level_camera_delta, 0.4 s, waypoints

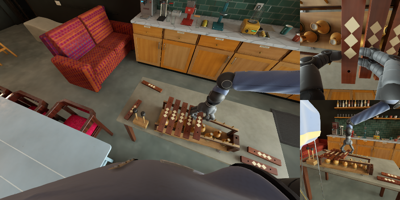R 362 762 374, -2 100 -1, -93 -1 37, 36, tips 0 -30 158, 15 29 160, -15 29 160. Base. Camera 931, 0 82 58, 100 1 0

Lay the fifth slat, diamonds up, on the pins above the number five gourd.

R500510500501500499485t500511496i500491497m500492497 B500500500
